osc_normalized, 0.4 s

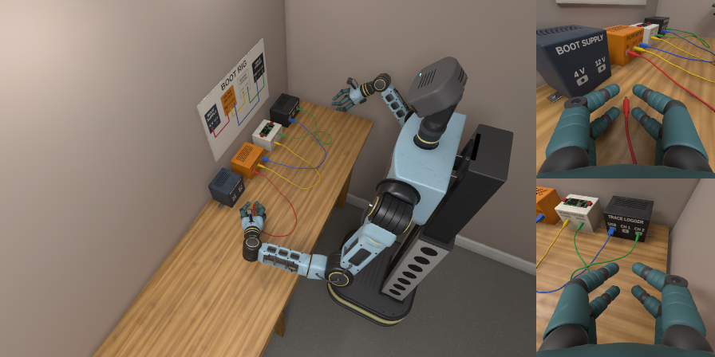R 445 -386 953, 76 20 -61, 26 -97 1, 16, tips 19 -16 131, 19 16 131, -19 16 131, -19 -16 131. L 553 239 861, 50 -81 -31, -85 -52 0, 16, tips 19 16 131, 19 -16 131, -19 -16 131, -19 16 131. Base. Camera 107 737 1945, 34 -49 -80, -87 -48 -8

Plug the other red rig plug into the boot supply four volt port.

[0.000, 0.000, 0.000, 0.000, 0.000, 0.000, 0.72, 0.000, 0.000, 0.000, 0.000, 0.000, 0.000, 0.000, 0.000, 0.000, 0.000, 0.000, 0.000, 0.002, -0.019, -0.081, -0.055, -0.027, 0.001, 0.72, 0.000, 0.000, 0.000, 0.000, 0.000, 0.000, 0.000, 0.000, 0.000, 0.000, 0.000, 0.000, 0.000, 0.000, 0.000]
